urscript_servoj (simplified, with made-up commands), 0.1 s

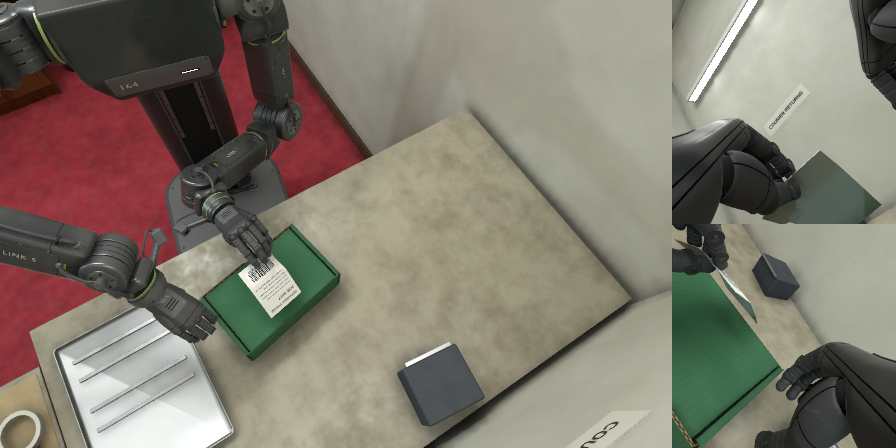R joints 105 32 -122 99 74 -33 40, 562 -64 143, 0 0 -100, 78 62 0, 40, tips 13 14 105, 18 66 106, 3 66 105, -10 67 103, -23 67 92. L joints 9 4 -46 111 -81 -71 67, 513 68 178, 81 35 -47, -43 -19 -88, 0, tips 13 -36 104, 19 -44 105, 3 -43 105, -10 -39 101, -23 -40 92. Torso joints 722. Base. Camera 797 96 950, -37 16 -92, 34 94 3
right: servoj([1.8364, 0.5656, -2.1247, 1.7338, 1.2964, -0.5736, 0.6991])
right: rq_move(130)
right: set_thumb([0.013, 0.014, 0.105])
right: set_index([0.018, 0.066, 0.106])
right: set_middle([0.003, 0.066, 0.105])
right: set_ring([-0.010, 0.067, 0.103])
right: set_little([-0.023, 0.067, 0.092])
left: servoj([0.1642, 0.0649, -0.8111, 1.9410, -1.4190, -1.2472, 1.1689])
left: rq_move(255)
left: set_thumb([0.013, -0.036, 0.104])
left: set_index([0.019, -0.044, 0.105])
left: set_middle([0.003, -0.043, 0.105])
left: set_ring([-0.010, -0.039, 0.101])
left: set_little([-0.023, -0.040, 0.092])
set_torso([0.722])
set_base([0.000, 0.000, 0.0000])

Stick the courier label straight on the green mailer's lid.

right: servoj([1.8288, 0.5481, -2.1233, 1.7052, 1.3615, -0.5503, 0.5886])
right: rq_move(141)
right: set_thumb([0.013, 0.017, 0.105])
right: set_index([0.018, 0.063, 0.106])
right: set_middle([0.003, 0.063, 0.105])
right: set_ring([-0.010, 0.064, 0.102])
right: set_little([-0.023, 0.066, 0.092])
left: servoj([0.1582, 0.0843, -0.8122, 1.9370, -1.4155, -1.2356, 1.1652])
left: rq_move(254)
left: set_thumb([0.014, -0.051, 0.098])
left: set_index([0.017, -0.036, 0.101])
left: set_middle([0.004, -0.037, 0.102])
left: set_little([-0.024, -0.041, 0.092])
set_base([0.000, 0.000, -0.0001])
